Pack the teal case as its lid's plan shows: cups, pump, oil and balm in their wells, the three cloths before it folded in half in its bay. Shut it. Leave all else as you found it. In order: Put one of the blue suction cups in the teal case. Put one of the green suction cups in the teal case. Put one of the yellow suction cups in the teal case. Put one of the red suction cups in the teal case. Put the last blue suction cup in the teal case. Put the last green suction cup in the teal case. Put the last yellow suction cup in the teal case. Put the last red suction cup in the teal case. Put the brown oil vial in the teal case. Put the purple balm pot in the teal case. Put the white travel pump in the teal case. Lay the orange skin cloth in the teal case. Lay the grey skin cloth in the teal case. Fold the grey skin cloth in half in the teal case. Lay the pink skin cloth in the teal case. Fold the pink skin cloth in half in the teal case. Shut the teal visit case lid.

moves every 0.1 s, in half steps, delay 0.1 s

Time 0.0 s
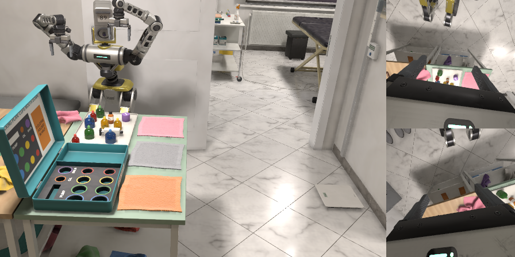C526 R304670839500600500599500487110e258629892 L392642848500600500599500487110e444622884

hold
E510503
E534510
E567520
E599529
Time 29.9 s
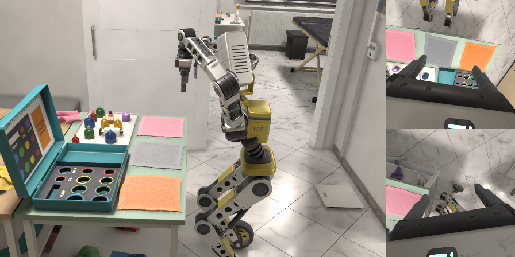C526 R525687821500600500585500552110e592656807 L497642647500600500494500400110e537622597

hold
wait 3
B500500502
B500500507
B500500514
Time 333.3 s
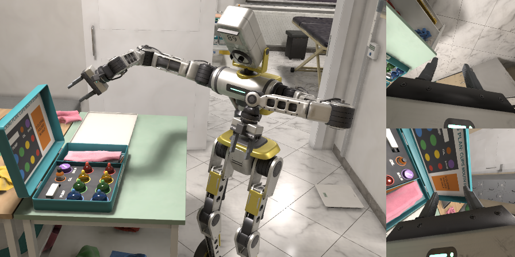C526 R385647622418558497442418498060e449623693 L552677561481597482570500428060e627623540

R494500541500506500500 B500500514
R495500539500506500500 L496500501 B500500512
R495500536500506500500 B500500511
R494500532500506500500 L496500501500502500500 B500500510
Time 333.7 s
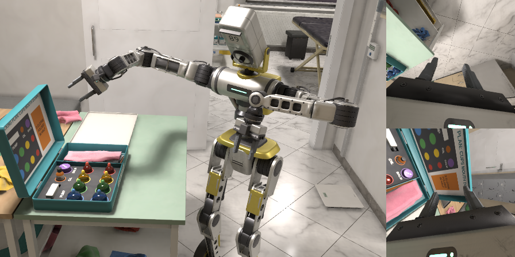C526 R385647623418558497442418498060e448625694 L554677561482597481571500430060e630623541

R494500529 B500500508
R496500525500504500500 L496500501 B500500507
R496500522500504500500 L496498501 B500500505
R497500517 L496500501500502500500 B500500504
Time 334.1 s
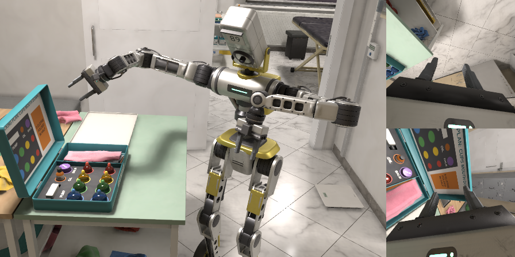C526 R384647625418558498442418499060e448627695 L556677560482597481573500431060e632623543

R498500514500502500500 L496500501
R498500511500502500500 L496500501 B500500501
R499500508500502500500 L496500501
R499500506 L498500501500502500500
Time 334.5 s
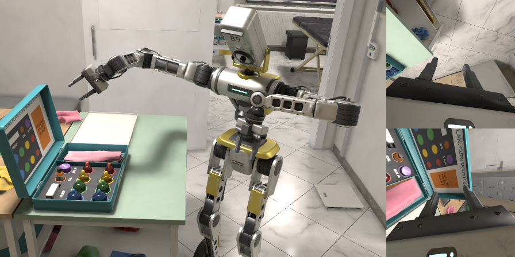C526 R384647627418558498442418499060e448627696 L555677560482597481572500431060e632622543

R500500503 L498500501
R500500503
R500500503
hold
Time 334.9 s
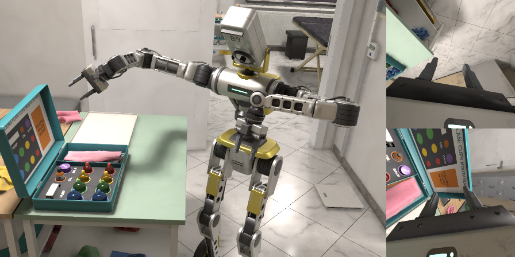C526 R384647627418558498442418499060e448628696 L555677561482597481572500430060e631622543

hold
E498500
E484495
E456486
E422474
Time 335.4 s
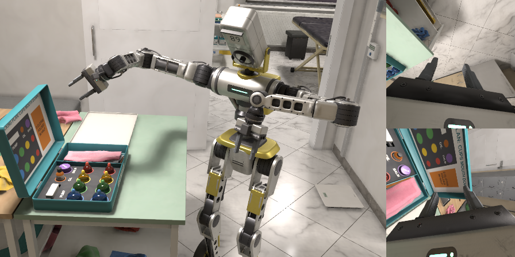C526 R384647627418558498442418499060e448628697 L555677561482597481572500430060e631622543

E394465
E381460
E386462
E409469
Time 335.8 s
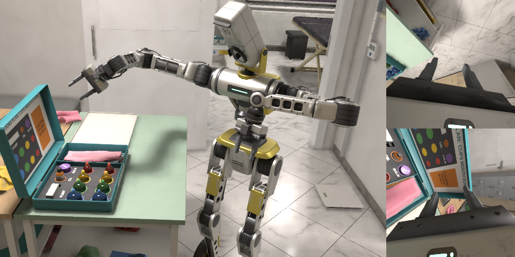C526 R384647627418558498442418499060e448628697 L555677561482597481572500430060e631622543

E444481
hold
hold
hold
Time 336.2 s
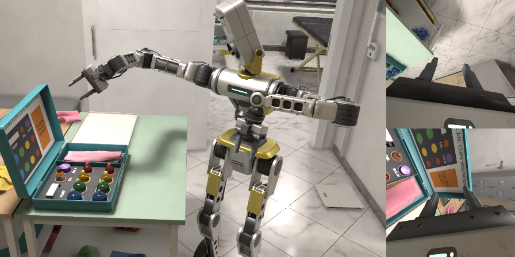C526 R384647627418558498442418499060e448628697 L555677561482597481572500430060e631622543

hold
hold
hold
R479504512500498500520
R458506523
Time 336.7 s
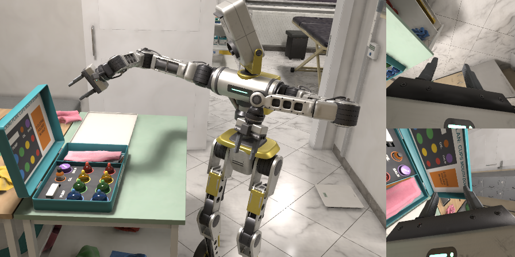C526 R383647627418558498442418499065e448628697 L555677561482597481572500430060e631622543

R441510534500496502500
R432512536
R425512540500496502500
R423512540500494502500
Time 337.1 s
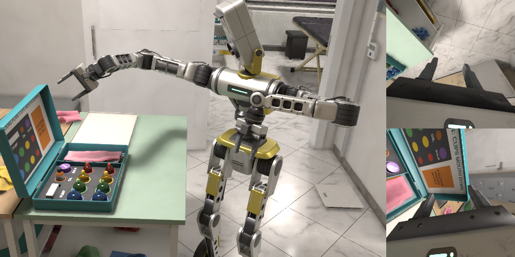C526 R370649635418557496443418498080e449630699 L555677561482597481572500430060e631622543

R425512540500494502500
R429510539500494502500
R439508533
R447510525
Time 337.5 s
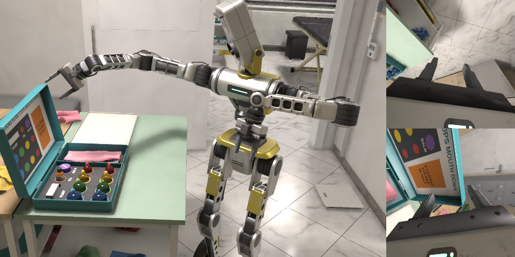C526 R352652644418556493444417496080e448631699 L555677561482597481572500430060e631622543

R449524509500498500500
R447540498
R450540495e487498448
R456532496
